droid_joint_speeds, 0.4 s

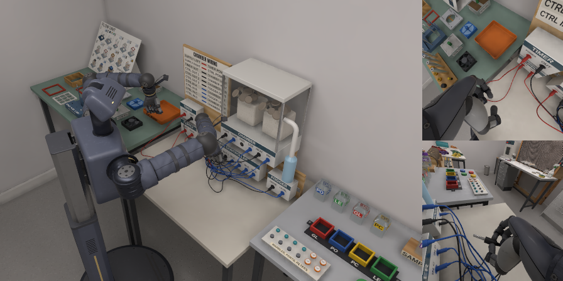R joints 97 -2 -112 71 -93 112 13, 563 -63 976, 38 -18 -91, -44 -90 0, 1, tips 18 35 106, 18 57 107, 7 45 62, -10 43 55, -22 42 51. L joints 112 82 -99 127 -90 98 -40, 409 338 1057, 18 -50 -85, 0 -86 51, 9, tips 18 -30 106, 18 -64 108, 6 -44 74, -10 -40 66, -21 -39 60. Torso joints 703. Base. Camera -142 -1208 2133, 39 69 -61, 88 -48 1

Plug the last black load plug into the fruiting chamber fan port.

[0.15, 0.09, -0.11, 0.26, -0.45, -0.50, -0.86, 1.00, 0.002, 0.007, -0.003, 0.000, -0.005, -0.003, 0.000, 0.000, 0.000, 0.000, 0.000, 0.000, 0.000, 0.000, 0.000, 0.00, 0.00, 0.00, 0.00, 0.00, 0.00, 0.00, 0.91, 0.000, 0.000, 0.000, 0.000, 0.000, 0.000, 0.000, 0.000, 0.000, 0.000, 0.000, 0.000, 0.000, 0.000, 0.000, -0.001, 0.000, 0.000, 0.000]
